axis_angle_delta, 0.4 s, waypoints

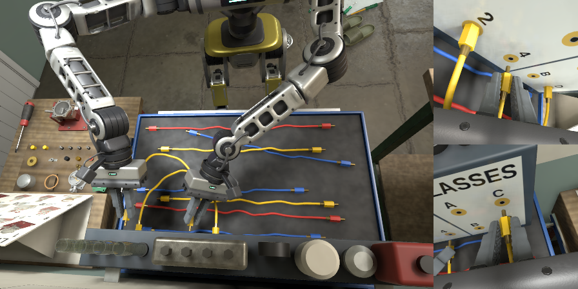R 632 -309 143, 75 -7 -66, -9 -100 0, 15. L 644 -172 59, 71 -49 -51, -7 -77 64, 15. Base. Camera 735 -30 748, -38 -10 -92, 4 99 -12

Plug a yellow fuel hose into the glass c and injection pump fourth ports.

right position: 1.7 -0.2 0.0; rotation: -0.40 -0.80 0.45 1.1; gripper: 0.0
left position: 1.7 -0.2 0.1; rotation: -0.14 -0.10 -0.98 0.4; gripper: 0.0
base: 0.0 0.0 0.0
